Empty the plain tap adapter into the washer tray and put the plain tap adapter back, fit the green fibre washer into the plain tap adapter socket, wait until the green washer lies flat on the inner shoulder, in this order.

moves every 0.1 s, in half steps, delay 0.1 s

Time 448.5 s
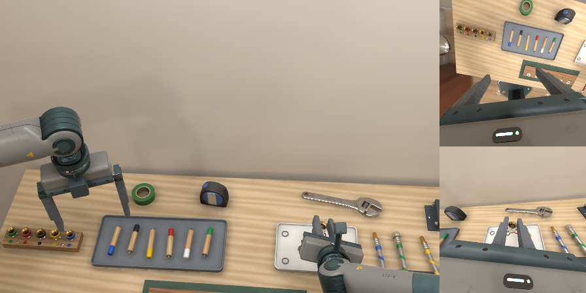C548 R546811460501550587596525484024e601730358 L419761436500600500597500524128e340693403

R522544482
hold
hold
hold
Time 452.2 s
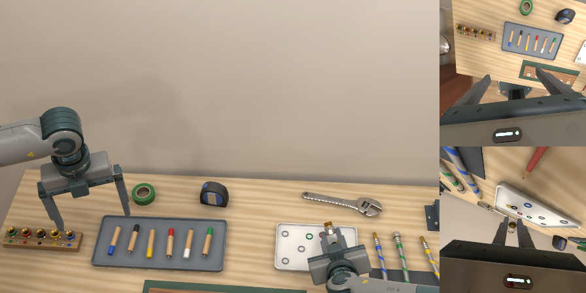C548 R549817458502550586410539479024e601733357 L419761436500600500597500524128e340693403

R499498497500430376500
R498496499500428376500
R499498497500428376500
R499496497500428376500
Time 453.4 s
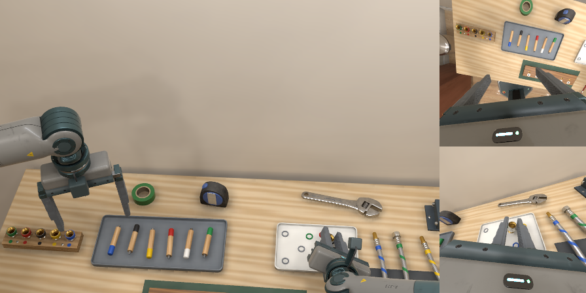C548 R548814459502550587593530481024e601730359 L419761436500600500597500524128e340693403

R437400532500490489500e498500512
R414412542501490492500
R393434552503488493500
R379462559504488491500
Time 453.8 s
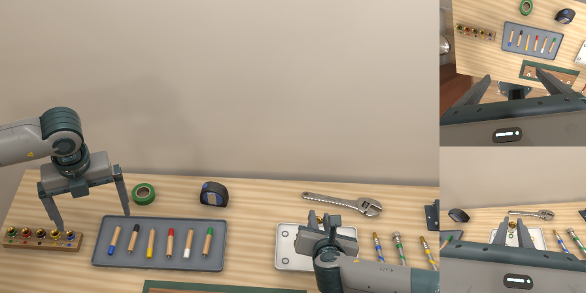C548 R537800465500550586597523487024e599731364 L419760436500600500597500524128e340693403

R373480566502486490500
R370492567502486490500
R370496567502486490500
R369496564502486490500e421526637
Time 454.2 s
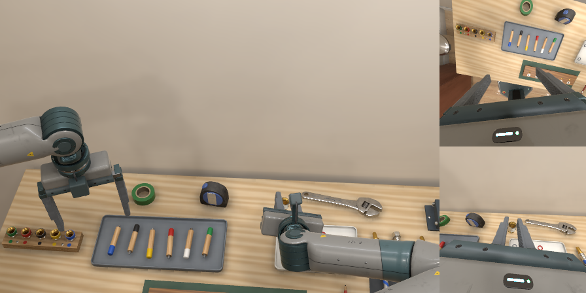C548 R517797476496550587598517495024e591738387 L419761436500600500597500524128e340693403

R369496564502488490500e411524633
R369496564502488490500e405516627
R369496564502488490500e400514618
R369496564502486490500e398514607
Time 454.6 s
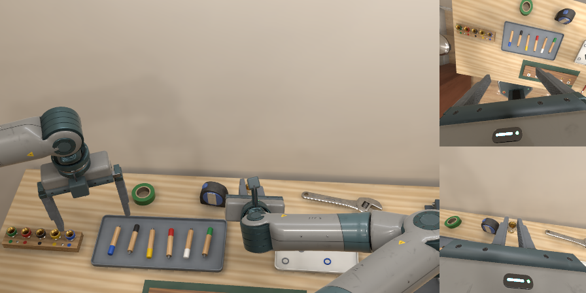C548 R495797488493549587599512502024e576741408 L419760436500600500597500524128e340693403

R369496564502486490500
R369494564502486490500
R369494564502486490500
R372498563502486490500
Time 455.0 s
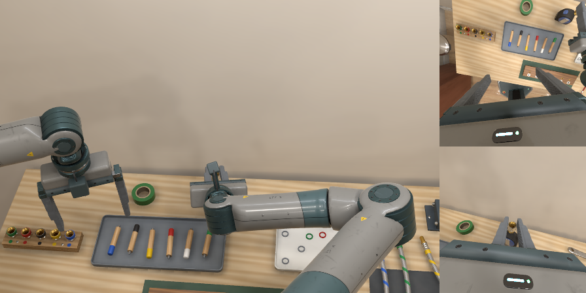C548 R474797499489550586599506510024e559743424 L419761436500600500597500524128e340693403

R382502558501488492500
R407518544500490494500
R436534529
R462552516501496498500
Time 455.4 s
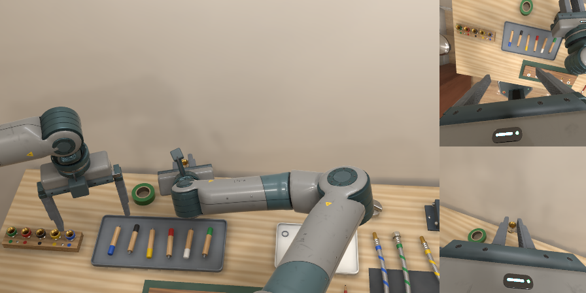C548 R456799509486550585599501516024e544745433 L419761436500600500597500524128e340693403

R480562507
R488566504e474534505
R490566503e475536504
R489564500
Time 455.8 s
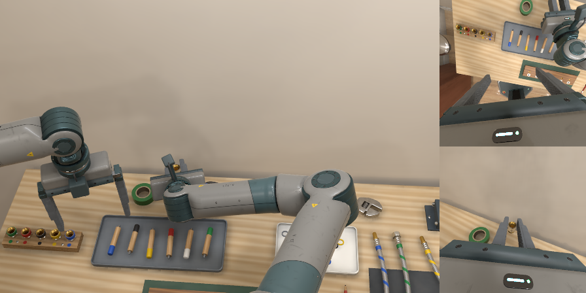C548 R452809511485550585599500517024e540751434 L419761436500600500597500524128e340693403

R491558501
R494544500
R496526499
R497512497
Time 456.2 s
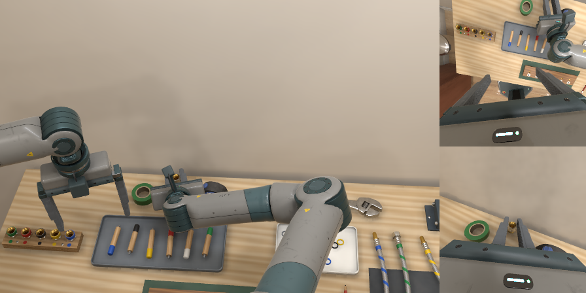C548 R451819512485550585599500517024e538756434 L419761436500600500597500524128e340693403

R499504497
hold
hold
hold
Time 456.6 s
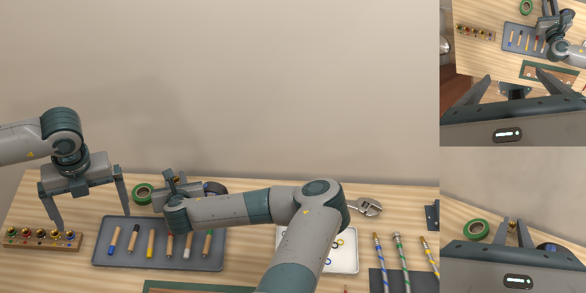C548 R451820512485550585599500517024e537756434 L419760436500600500597500524128e340693403

R499500497500500500518
hold
hold
hold
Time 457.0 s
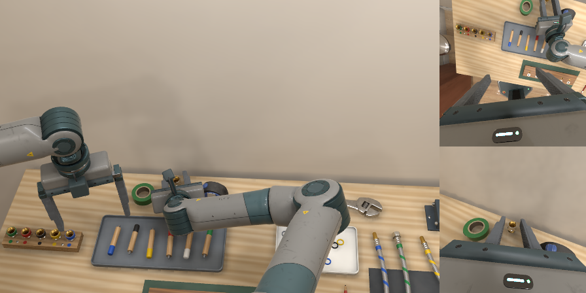C548 R451820512485550585599500517042e537756433 L419761436500600500597500524128e340693403

R501482496497506501500
R502458494491516507500
R505434493487526512500
R506420489482532515500
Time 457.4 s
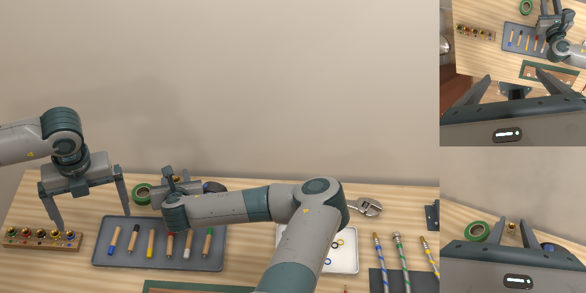C548 R451815512489552584599504510042e537754434 L419761436500600500597500524128e340693403

R517424483481536516500
R533438476478538518500
R549460467478540519500
R565478463478540519500
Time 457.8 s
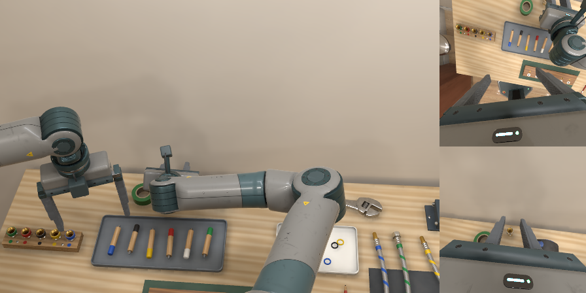C548 R456805508501562579598515488042e537748436 L419761436500600500597500524128e340693403

R576492458480540518500
R578498457480540518500
R579500455478540518500e539494482
R579500455478540518500e541490481
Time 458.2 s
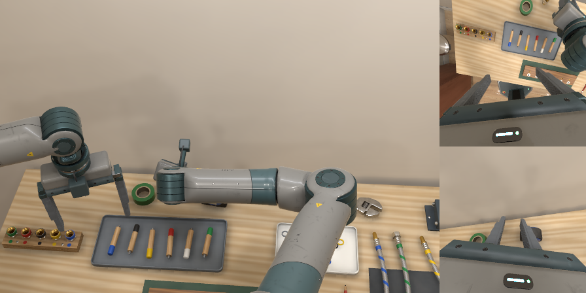C548 R468804501510571570591523464042e543747433 L419760436500600500597500524128e340693403

R580500453478540518500e544492478
R580502453478540518500e545492476
R580502453478540518500
R580504451480540518500
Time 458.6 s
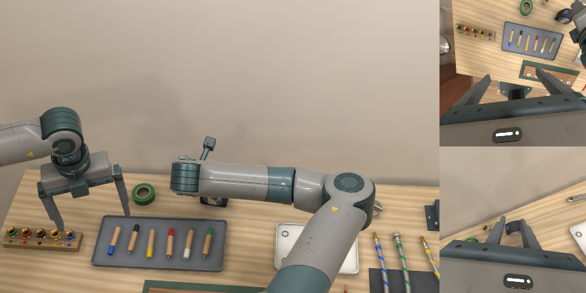C548 R482805494516580557577526442042e551746429 L419760436500600500597500524128e340693403

R580504451480540518500
R582508452478538519500
R584508453478538519500
R587510451478540519500
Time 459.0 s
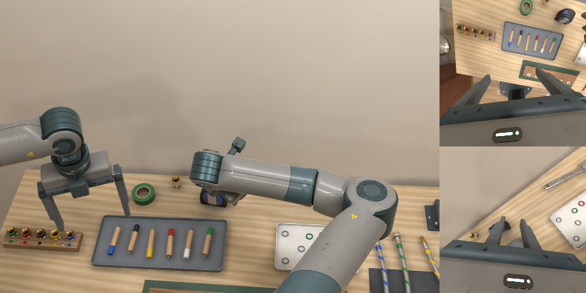C548 R495806486518588544559526423042e561745422 L419761436500600500597500524128e340693403

R587512451478540518500
R587512451478540518500
R587514451478538518500
R587514451480540520500
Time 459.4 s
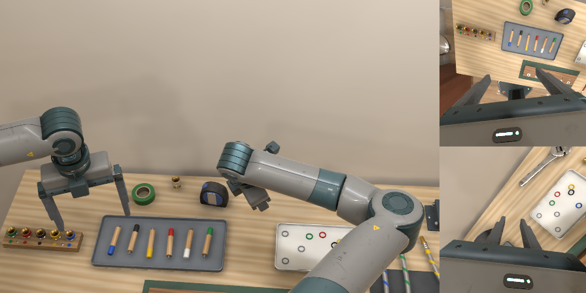C548 R510809478516595528537521410042e571744413 L419761436500600500597500524128e340693403

R587514451480540518500
R587514451480540518500
R585516451478538518500
R581520454480538518500
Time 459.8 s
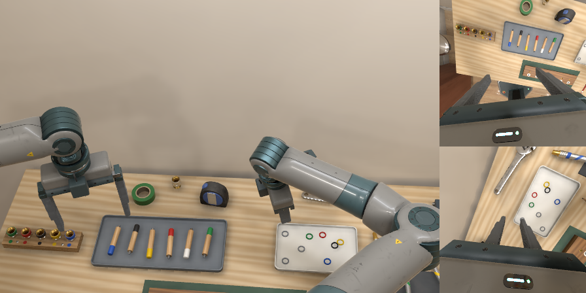C548 R525812471510598514514513402042e580742403 L419760436500600500597500524128e340693403

R571528458480534518484
R556536465484530515500
R540544474487524512500
R526548482490518509500
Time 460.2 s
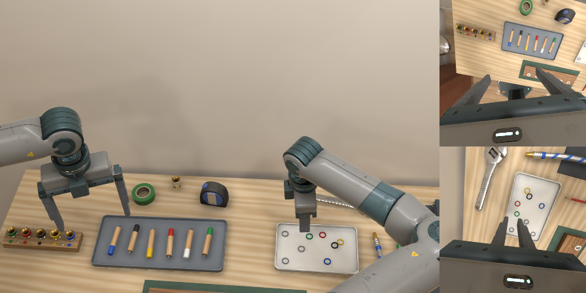C548 R535818465502600503495503400026e585741396 L419760436500600500597500524128e340693403

R515542489493514506500
R507524492
hold
hold
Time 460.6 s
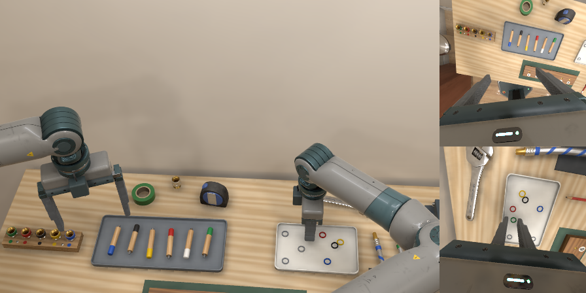C548 R537823464500600500489500401026e586743395 L419761436500600500597500524128e340693403

R499498497
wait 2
R499504497
R498510495
R498512495
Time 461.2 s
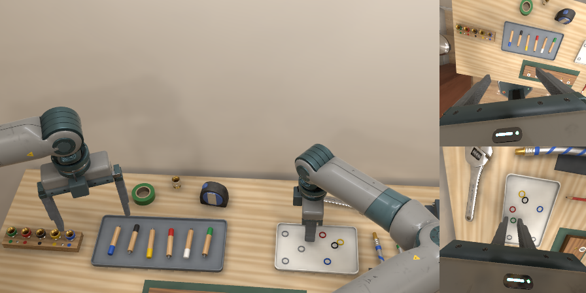C548 R537824463500600500489500401026e586743395 L419761436500600500597500524128e340693403

R497510497
hold
hold
R499498497
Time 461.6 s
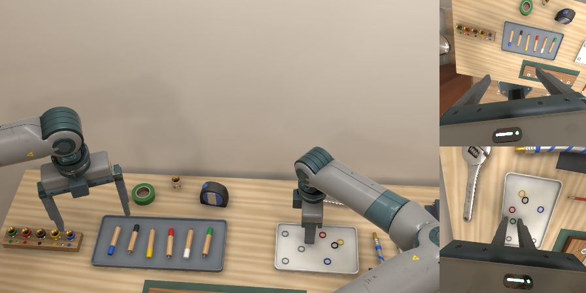C548 R537826463500600500489500401026e586743395 L419761436500600500597500524128e340693403

hold
hold
R499496497500500500490
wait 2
R499498497
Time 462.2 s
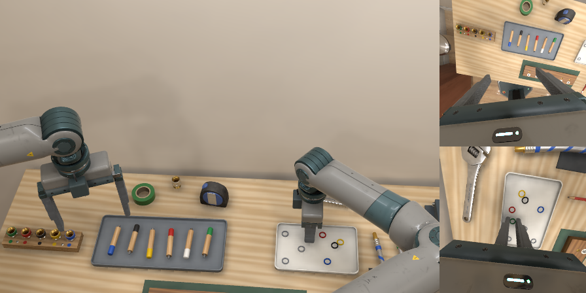C548 R537826463500600500489500401017e586743395 L419761436500600500597500524128e340693403

R496484499500504500500
R493458502500510500500
R480436507502522501500e492484516
R462432516502532501500e486484525
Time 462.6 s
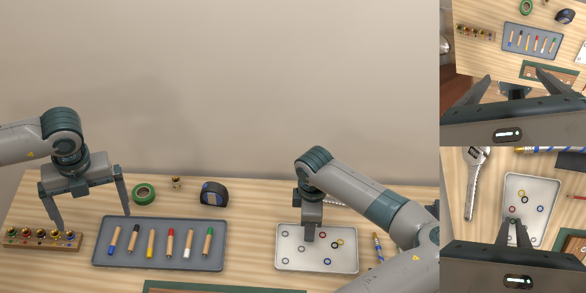C548 R536822463499600500486500401017e586742395 L419761436500600500597500524128e340693403

R444444524504542501500
R431460530502546501500
R424474531502548501500
R422478533503548503500
